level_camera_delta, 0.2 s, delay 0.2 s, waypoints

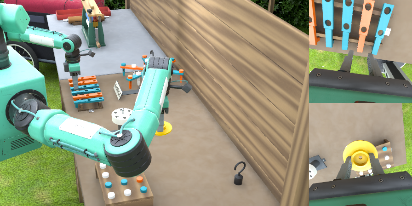R 22 779 1245, 1 100 1, 10 1 -99, 42. L -368 930 1832, 0 100 0, 27 0 -96, 34. Base. Camera 1038, 0 49 87, 100 -1 0

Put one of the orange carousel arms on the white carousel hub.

R499500500499500500490 L500552501499500499500 B500500500
